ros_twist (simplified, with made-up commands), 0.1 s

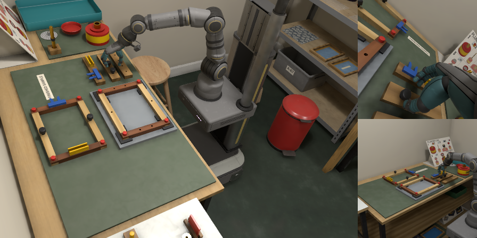R 510 -150 79, -1 0 -100, 95 -32 -1, 41, tips 12 12 105, 20 66 105, 5 66 105. Base. Camera 960 970 985, -43 -56 -71, -86 50 13

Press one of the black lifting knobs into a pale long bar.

twist: {linear: {x: 0.000, y: 0.000, z: 0.000}, angular: {x: 0.00, y: 0.00, z: 0.00}}
gripper: {position: 0.041}
thumb: {thumb_x: 0.000, thumb_y: 0.000, thumb_z: 0.000}
index: {index_x: 0.000, index_y: 0.000, index_z: 0.000}
middle: {middle_x: 0.000, middle_y: 0.000, middle_z: 0.000}
cmd_vel: {linear: {x: 0.000, y: 0.000}, angular: {z: 0.00}}
